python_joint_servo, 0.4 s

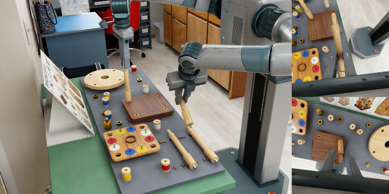R joints 104 18 -96 89 -77 89 64, 629 -39 225, 0 0 -100, 9 -100 0, 31. L joints 105 66 -108 115 -61 66 -53, 500 267 174, -8 -50 -86, -100 8 5, 19. Torso joints 735. Base. Camera 917 1204 749, -25 -84 -48, -95 31 -5
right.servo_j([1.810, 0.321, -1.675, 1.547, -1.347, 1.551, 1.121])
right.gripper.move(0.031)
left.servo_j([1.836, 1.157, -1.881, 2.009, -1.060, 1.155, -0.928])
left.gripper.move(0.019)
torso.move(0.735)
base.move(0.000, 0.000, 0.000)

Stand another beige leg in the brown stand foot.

right.servo_j([1.763, 0.325, -1.602, 1.550, -1.394, 1.606, 0.044])
left.servo_j([1.657, 1.072, -1.795, 1.986, -0.760, 0.911, -1.144])
left.gripper.move(0.000)
